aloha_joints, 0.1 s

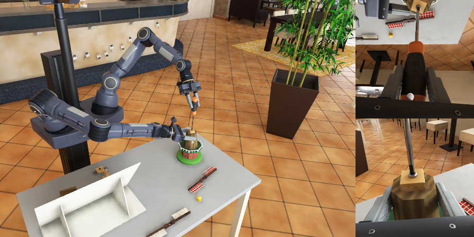R joints -13 105 56 56 -5 -18 100, 585 361 161, 54 80 -26, 83 -56 0, 62. L joints 51 25 45 88 -21 38 -28, 583 358 355, 58 -21 -79, 34 94 0, 33. Torso joints 581. Base. Camera 1297 -647 1018, -54 66 -52, 75 66 5
[0.891, 0.444, 0.780, 1.536, -0.373, 0.666, -0.497, 0.30, -0.221, 1.833, 0.973, 0.970, -0.087, -0.306, 1.744, 0.56, 0.581, 0.000, 0.000, 0.000]

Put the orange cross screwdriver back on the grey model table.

[0.874, 0.427, 0.760, 1.543, -0.378, 0.666, -0.459, 0.28, -0.213, 1.833, 0.978, 0.967, -0.100, -0.276, 1.742, 0.47, 0.581, 0.000, 0.000, 0.000]
